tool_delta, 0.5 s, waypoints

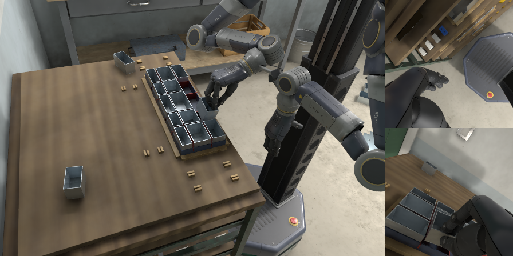R 107 597 717, -31 93 -22, -89 -36 -28, 0, tips 14 39 124, 23 50 126, 6 51 125, -10 43 56, -22 42 51. L 352 696 686, 63 76 15, 71 -64 30, 96, tips 15 12 123, 21 -106 124, 4 -106 125, -13 -107 122, -28 -104 102. Base. Camera 1576, 5 70 71, 100 -6 0

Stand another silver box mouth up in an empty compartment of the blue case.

R501494510500500500500t502515495i498492497m500493496r500500500l500500500 L500500500500500500500
